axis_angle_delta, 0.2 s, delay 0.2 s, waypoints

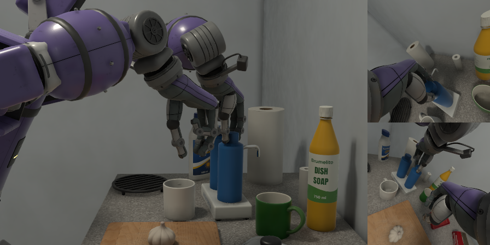R 425 -264 194, 0 0 -100, 88 47 0, 19, tips 15 30 124, 24 64 126, 6 64 125, -10 40 66. L 525 -87 180, 0 -1 -100, -53 -85 1, 25, tips 13 -26 124, 24 -67 125, 6 -66 124, -10 -43 56. Base. Camera 365 -1027 371, 6 98 -17, 100 -6 -1

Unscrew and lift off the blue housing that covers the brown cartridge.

right position: 0.1 0.0 0.0; rotation: 0.04 0.29 -0.95 0.4; gripper: 1.9; thumb: 0.0 0.0 0.0; index: 0.0 0.0 0.0; middle: 0.0 0.0 0.0; ring: 0.0 0.0 0.0
left position: 0.1 -0.1 -0.1; rotation: 0.01 -0.01 -1.00 17.1; gripper: 3.3; thumb: 0.0 0.5 0.0; index: 0.0 -0.3 0.0; middle: 0.0 -0.4 0.0; ring: 0.0 0.0 0.0
base: 0.0 0.0 0.0
